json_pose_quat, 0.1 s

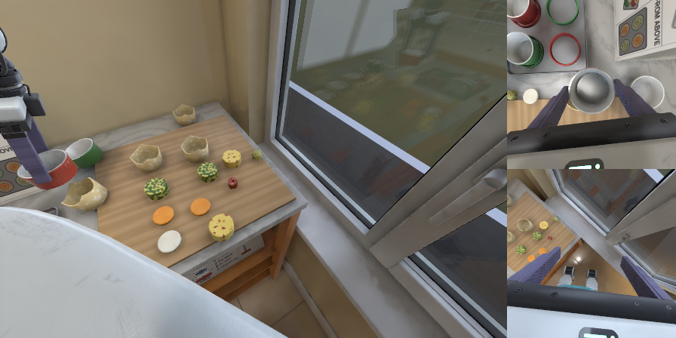R 347 -50 536, 34 0 -94, 0 -100 0, 128. L 216 609 137, -24 13 -96, 48 88 -1, 94. Head 25 48. Camera 141 34 464, 61 28 -74, 42 -91 0
{"right": {"position": [0.347, -0.050, 0.536], "rotation": [0.001, -0.985, 0.000, -0.172], "gripper": 0.128}, "left": {"position": [0.216, 0.609, 0.137], "rotation": [0.133, -0.246, -0.960, -0.031], "gripper": 0.094}, "head": [0.437, 0.838]}

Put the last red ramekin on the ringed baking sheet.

{"right": {"position": [0.347, -0.051, 0.536]}, "left": {"position": [0.161, 0.607, 0.138], "rotation": [0.135, -0.170, -0.976, -0.021], "gripper": 0.085}, "head": [0.435, 0.839]}
